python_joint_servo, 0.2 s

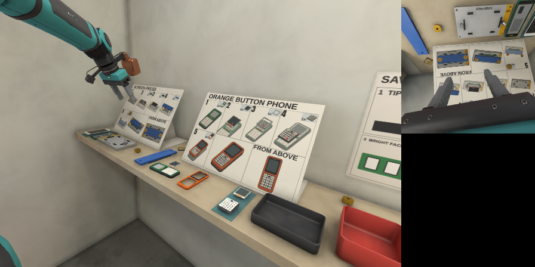R joints -23 -9 106 -20 59 41, 633 170 225, 50 -11 -86, 20 98 -1, 67. Camera -39 -373 319, 92 28 -28, 30 -95 5
arm.servo_j([-0.400, -0.163, 1.844, -0.351, 1.036, 0.718])
arm.gripper.move(0.067)

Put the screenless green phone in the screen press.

arm.servo_j([-0.502, -0.082, 1.833, -0.420, 1.022, 0.906])
